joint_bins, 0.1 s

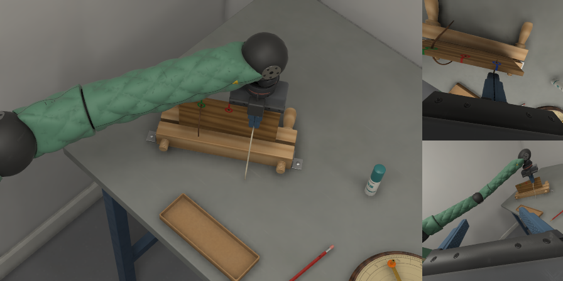R joints 26 38 -4 131 -79 67 -1, 613 -169 1210, 22 96 -17, 89 -27 -37, 110. L joints 73 24 -59 55 -117 99 63, 1037 258 963, 0 0 -100, 63 -78 0, 0. Torso joints 696. Camera 386 -317 2165, 38 41 -83, 77 -64 3

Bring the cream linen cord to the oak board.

128 128 128 128 128 128 128 255 129 128 128 126 128 128 127 1 128
